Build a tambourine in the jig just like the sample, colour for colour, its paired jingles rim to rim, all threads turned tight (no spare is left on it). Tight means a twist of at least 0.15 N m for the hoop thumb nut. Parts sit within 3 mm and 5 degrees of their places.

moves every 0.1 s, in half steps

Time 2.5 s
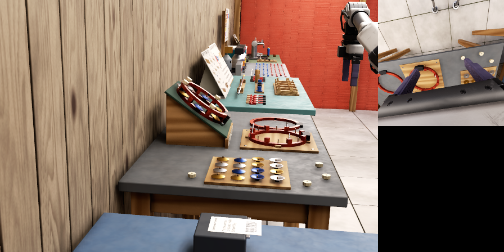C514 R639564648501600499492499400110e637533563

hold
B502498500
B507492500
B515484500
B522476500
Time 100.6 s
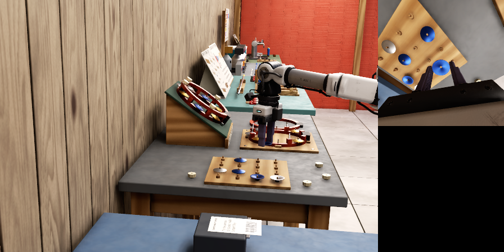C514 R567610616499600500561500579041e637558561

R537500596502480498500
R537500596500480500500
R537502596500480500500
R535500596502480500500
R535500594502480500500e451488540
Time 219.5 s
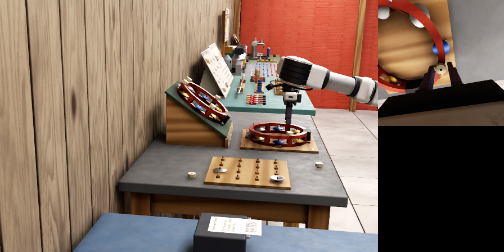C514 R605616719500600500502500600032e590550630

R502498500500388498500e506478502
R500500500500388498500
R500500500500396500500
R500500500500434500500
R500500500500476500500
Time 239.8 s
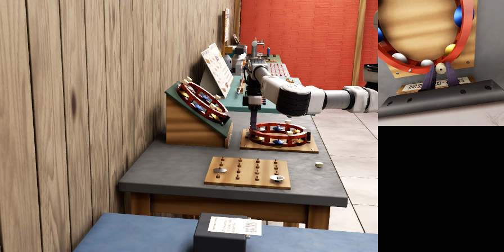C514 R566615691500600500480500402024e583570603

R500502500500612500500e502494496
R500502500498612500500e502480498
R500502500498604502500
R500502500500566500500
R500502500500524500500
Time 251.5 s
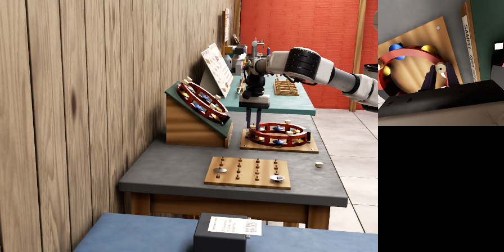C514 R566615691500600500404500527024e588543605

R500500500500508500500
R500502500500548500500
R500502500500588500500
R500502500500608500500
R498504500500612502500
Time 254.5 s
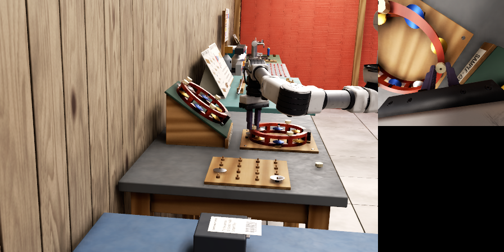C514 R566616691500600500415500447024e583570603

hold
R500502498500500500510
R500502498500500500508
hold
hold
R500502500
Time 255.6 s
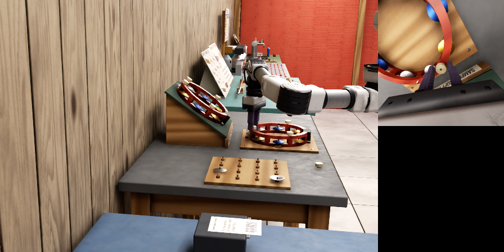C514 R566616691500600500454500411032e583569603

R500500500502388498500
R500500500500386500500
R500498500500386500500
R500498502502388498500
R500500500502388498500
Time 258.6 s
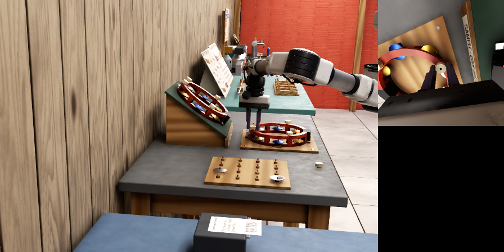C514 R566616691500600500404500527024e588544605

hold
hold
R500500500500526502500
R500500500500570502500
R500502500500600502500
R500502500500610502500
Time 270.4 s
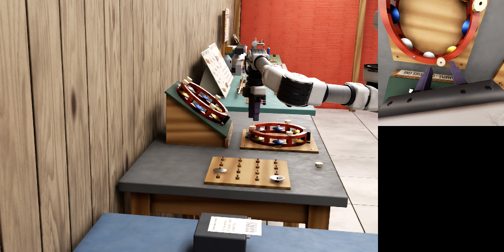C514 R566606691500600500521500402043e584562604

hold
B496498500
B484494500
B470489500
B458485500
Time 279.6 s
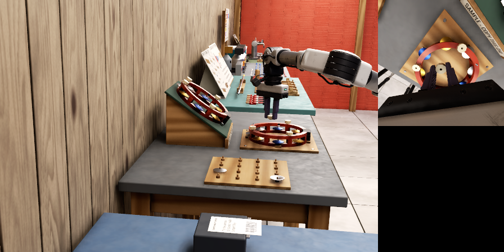C514 R580604686501600499425501566024e617544602

R465500577500462500500e463492573
R465500577502460502500e467494573
R465500575502460502500
R469500566500462500500
R472500556500462500500
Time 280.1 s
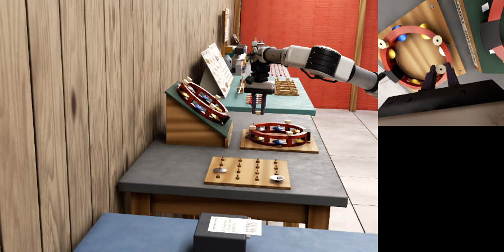C514 R571604705501600499406501534024e608543622

R479500542500462502500
R488498527500464502500
R495498512500478500500
R498500504502492500500
hold
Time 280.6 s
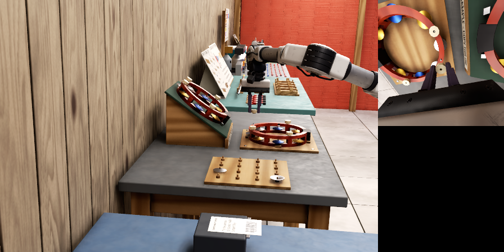C514 R568604711500600500401500514024e607542629

hold
R500512500
R500526500
R500536502
R500536502
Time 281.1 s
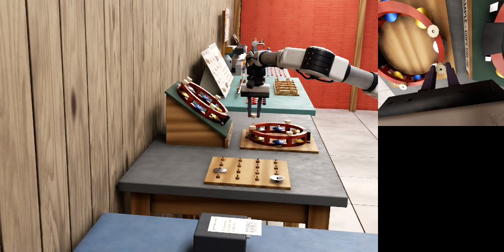C514 R568609711500600500401500514024e606544628

R502530500
R502520500
R500512500
R498506500
R500508500
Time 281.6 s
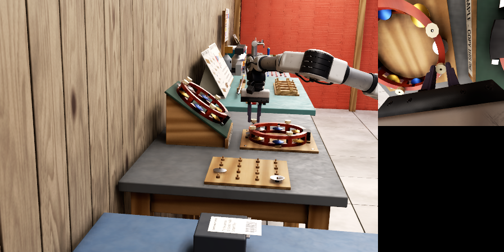C514 R569614711500600500401500514024e605546628

R500510500
hold
hold
R500500500
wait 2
R500502500
R500504500500508500500
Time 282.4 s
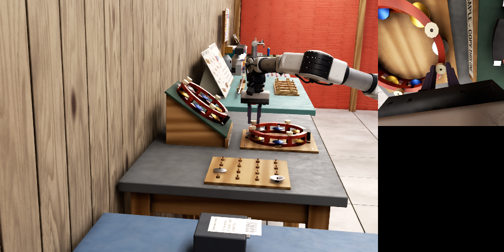C514 R569615711500600500401500515024e605547628

R500504500500546500500
R500502500500588500500
R500502500498608502500
R500502500500612502500
R500502500500612500500
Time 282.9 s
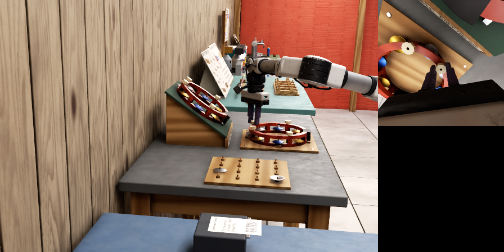C514 R569615711500600500445500584024e604551628

R500502500500612500500
R500502500500612502500
R500502500500612502500e496522496
R500502500500612502500
R500502500500612500500
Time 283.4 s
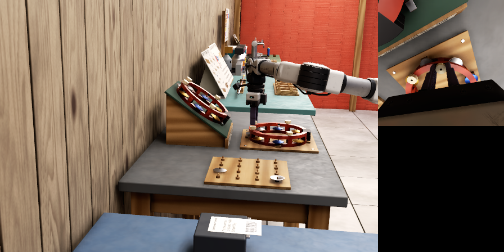C514 R569615711500600500544500590024e603556627

R500502500500612500500
R500502500500612502500
R500502500498612502500
R500502500498612502500
R500502500498612500500
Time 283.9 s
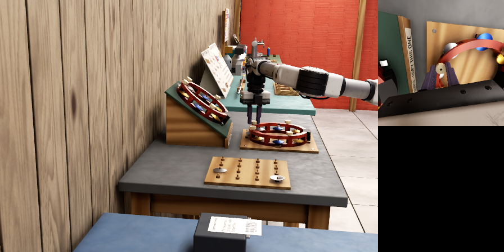C514 R569615711500600500598500518024e602559627

R500502500500612500500
R500502500500612502500
R500502500500612502500
R500502500498612502500
R500502500498612502500
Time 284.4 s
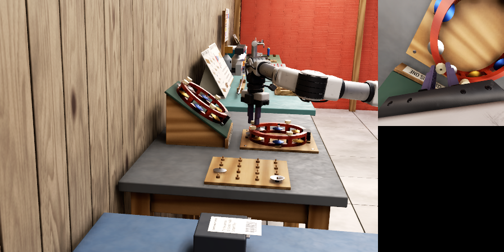C514 R569615711500600500557500418024e602562627

R500502500500612502500
R500502498500612500500e498514500
R500502498500610500500
R500502498500610502500
R500502500498612502500
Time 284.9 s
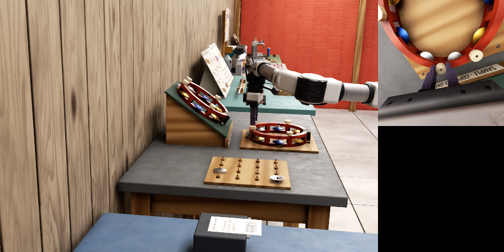C514 R569615711500600500458500409024e602565627

R500502500498606502500
R500502500500566500500
R500502500500524500500
hold
hold
R500502500500498500510
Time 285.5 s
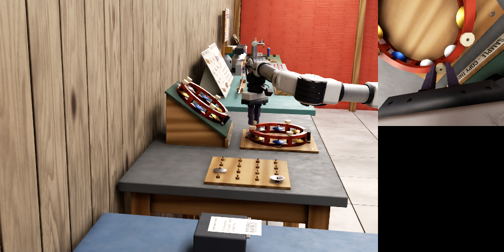C514 R569615711500600500426500433023e601565627

R500502500500498500509
hold
hold
R500498500500492500500
R500498500500454500500
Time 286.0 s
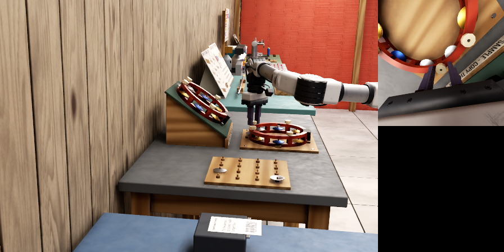C514 R569616711500600500430500428032e601565627

R500500500500412500500
R500500500500392498500e500502500
R500500500502388498500
R500500500502386500500
R500498500500386500500
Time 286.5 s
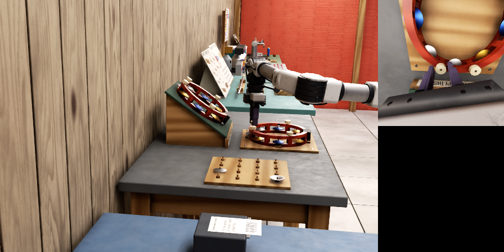C514 R569616711500600500523500403032e602564627

R500500500500388498500
R500500500500388498500
R500500500500388500500
R500500500502388500500
R500500500502388500500
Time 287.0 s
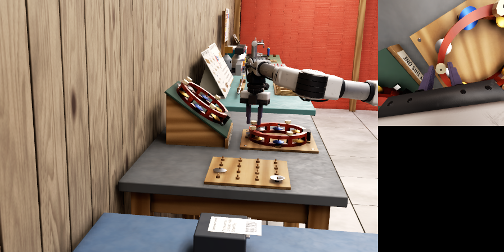C514 R569616711500600500596500471032e602561627

R500500500500386500500
R500500502500386498500
R500498500502388498500
R500500500502388500500
R500500500500388500500
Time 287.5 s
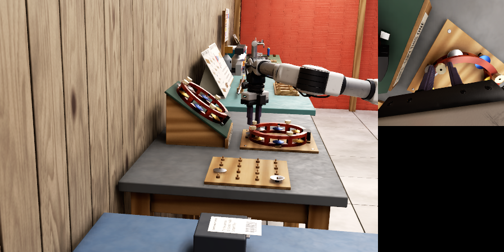C514 R569616711500600500573500569032e603558627

R500500500500388500500e500492504
R500500500502388500500
R500500500502388500500
R500498500500386498500
R500498500500386498500
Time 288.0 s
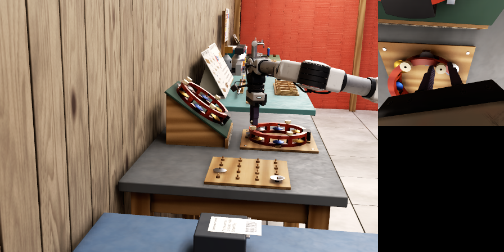C514 R569615711500600500476500597032e603554627

R500500500500388500500
R500500500500388500500
R502500502502388500500
R500500500502388500500
R500500498500396498500
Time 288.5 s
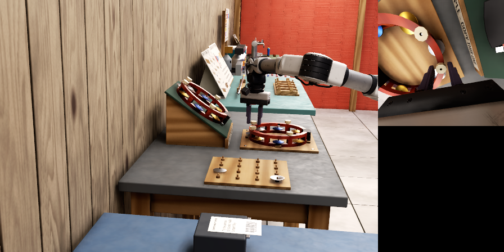C514 R569615711500600500404500529032e605548628

R500500500500434498500
R500500502500476500500
R500500500500496500500
R500500500500500500468
hold
hold
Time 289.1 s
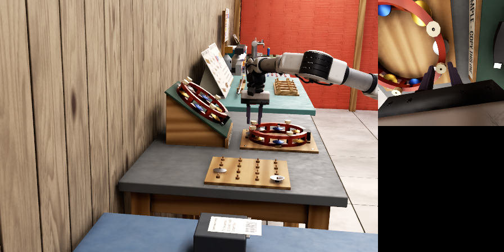C514 R569615711500600500400500510030e605547629

hold
hold
hold
R500500500500508500500
R500500500500546500500
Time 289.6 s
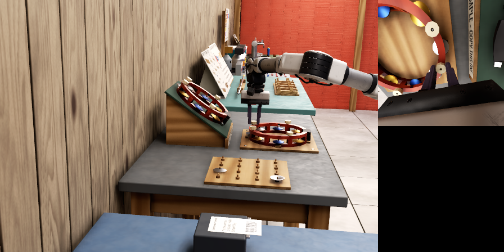C514 R569615711500600500401500516023e605547629

R500502500500588500500
R500502500500608500500
R500502500500612502500e494528494
R498502500500612502500
R498502500500612502500
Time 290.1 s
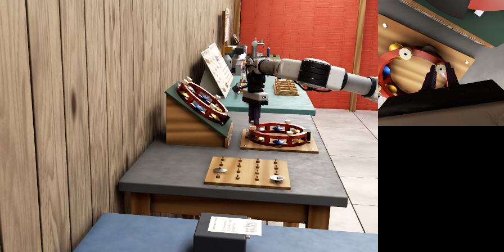C514 R569615711500600500451500587023e603553627

R500502500500614502500
R500502500500614502500
R500502500500612500500
R500502500500612500500
R500502500500612502500
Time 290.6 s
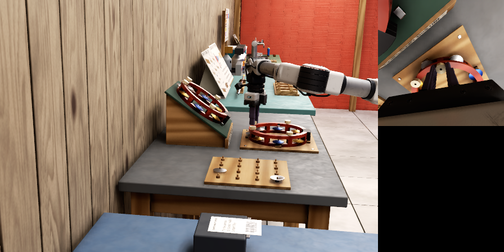C514 R569615711500600500560500580023e603557627

R500502502500614502500
R500502502498614502500
R500502502498612502500
R500502500498612502500
R500502500498614502500
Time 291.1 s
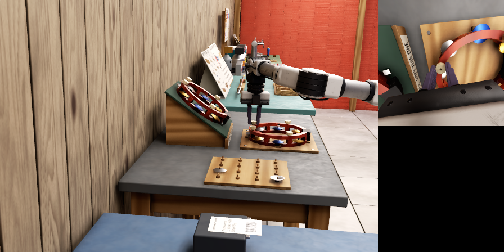C514 R569616711500600500599500489023e602560627

R500502500498614502500
R500502500498612502500
R500502500498612502500
R500502500500612502500e498514500
R502502500500612500500
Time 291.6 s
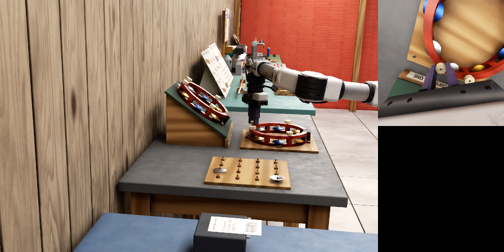C514 R569616711500600500540500408023e602563627

R502502500500614502500
R502502500500614502500
R500502500498612502500
R500502500498612502500
R500502498498606502500
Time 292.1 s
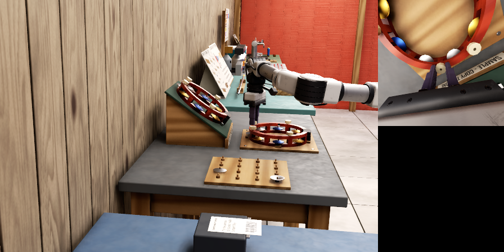C514 R569616711500600500441500419023e602565627

R500502498498566500500
R500502498498524500500
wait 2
R500502498500500500510
hold
R500502498498498500500
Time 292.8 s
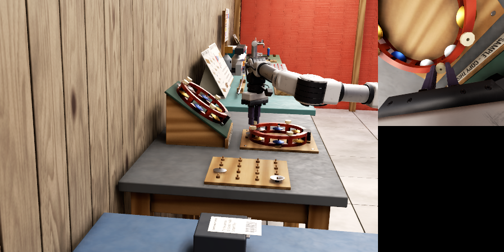C514 R569616711500600501426500433023e602566627

hold
R500500500500492500500
R500498500500454500500
R500500500500412500500e500500500
R500500502502390500500
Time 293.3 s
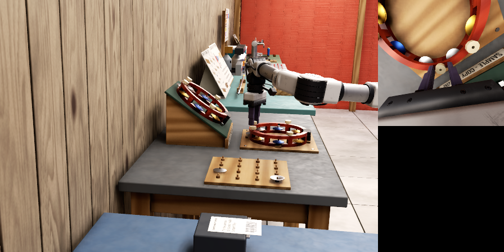C514 R569616711500600500443500418033e602565627

R500500500502388500500
R500498500500388498500
R500500500500388498500
R500500500502386500500
R500500500502386500500
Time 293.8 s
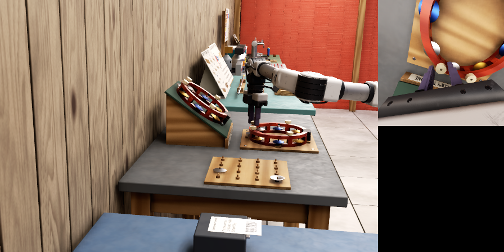C514 R569616711500600500552500415033e602563627

R500500500502388498500
R500500502500388498500
R500500500500388500500e500494502
R500500500500388500500
R500500500502386500500
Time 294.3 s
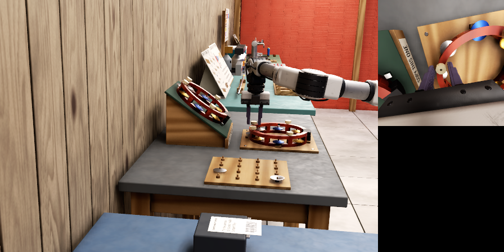C514 R569616711500600500600500502033e602561627

R500498500502386500500
R500498500502388498500
R500500500500388498500
R500500500500388500500
R500500500500388500500
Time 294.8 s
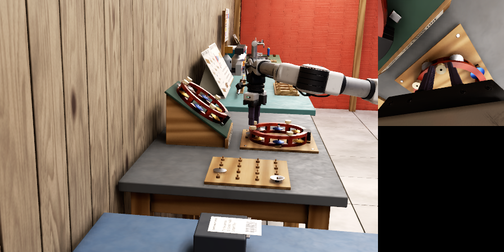C514 R569616711500600500548500588033e603557627

R500500500502388500500
R500500500502388500500
R500500500500388498500e502490502
R500500500500388498500
R500500500500386498500
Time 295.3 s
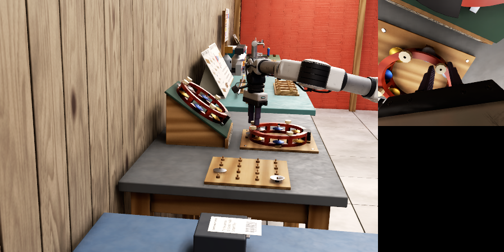C514 R569616711500600500448500586033e603553627

R500498500500386500500
R500498500502388500500
R500500500502396500500
R500500500500434500500
R500500500500476500500
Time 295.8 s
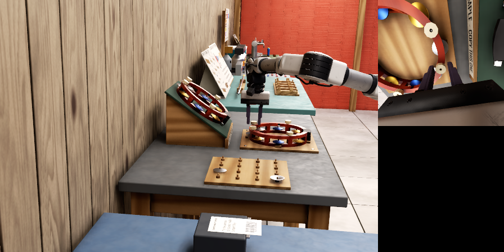C514 R569615711500600500401500514033e605547628

hold
R500500500500500498468
hold
hold
hold
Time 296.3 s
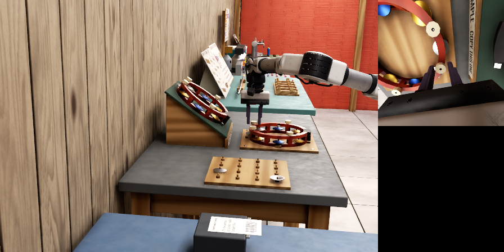C514 R569615711500600500400500510033e605548628

hold
hold
R500500500500508502500
R500502500500546502500
R500502500500588502500
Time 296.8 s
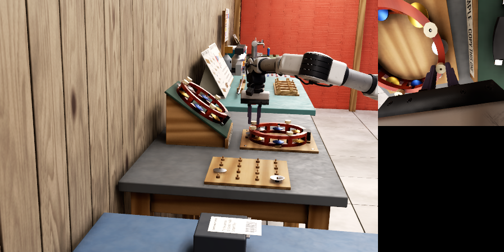C514 R569615711500600500403500524023e605548628

R500504500500608502500
R500504500500614502500
R500504500500614502500
R498504500500614502500
R498504500500614502500e496526494
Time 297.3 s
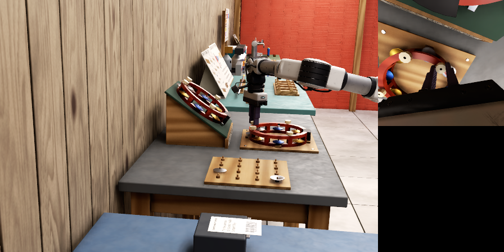C514 R569615711501600500470500595023e603553627

R498504500500614502500
R498504500500612502500
R498504500500612502500
R498504500500614502500
R498504502500614502500
